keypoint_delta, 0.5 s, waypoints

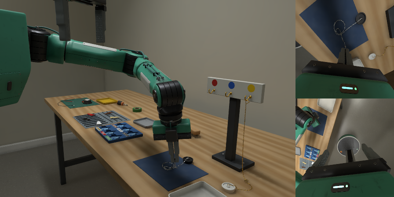R -139 -29 509, 0 100 0, -39 0 -92, 110. L 85 330 647, 12 99 6, 98 -11 -15, 2. Camera 400, 0 21 98, 100 0 0

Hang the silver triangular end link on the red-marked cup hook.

R500500500501501499501501499 L509378557608426570608451571
